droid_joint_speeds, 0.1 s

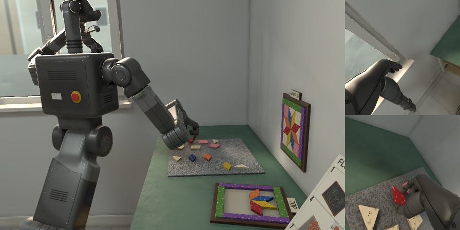R joints 12 32 -19 106 3 -85 59, 454 -323 38, 0 0 -100, 81 -59 0, 19, tips 15 23 124, 15 69 125, 7 44 71, -10 41 63, -21 40 57. L joints 103 50 -57 119 83 -109 64, 389 200 478, 0 0 -100, -100 0 0, 96, tips 15 12 123, 21 -106 124, 4 -106 125, -13 -107 122, -28 -104 102. Torso joints 366. Base. Camera -929 -822 527, 89 39 -23, 39 -92 -4

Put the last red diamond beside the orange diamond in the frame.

[-0.74, 0.65, 0.43, 0.63, 0.44, 0.17, 0.10, 0.96, 0.000, 0.000, 0.000, 0.000, 0.000, 0.000, 0.000, 0.000, 0.000, 0.000, 0.000, 0.000, 0.000, 0.000, 0.000, -0.01, 0.00, 0.00, 0.02, -0.01, 0.01, 0.01, 0.00, 0.000, 0.000, 0.000, 0.000, 0.000, 0.000, 0.000, 0.000, 0.000, 0.000, 0.000, 0.000, 0.000, 0.000, 0.000, 0.007, 0.000, 0.000, 0.00]
